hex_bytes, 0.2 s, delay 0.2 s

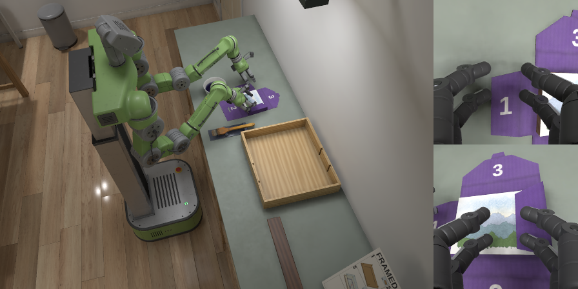R 82 1380 1295, 61 70 37, 32 21 -92, 34, tips 18 -25 147, 18 25 146, -18 25 147, -18 -25 147. L 87 1393 1467, 42 90 -9, 31 -24 -92, 34, tips 18 25 147, 18 -25 147, -18 -25 147, -18 25 146. Base. Camera 1429, -5 80 59, 100 7 0

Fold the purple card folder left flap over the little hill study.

800800800800800800BC18008008008008008008008008008008008007F7827823800800800BA6800800800800800800800800800800800800800800800
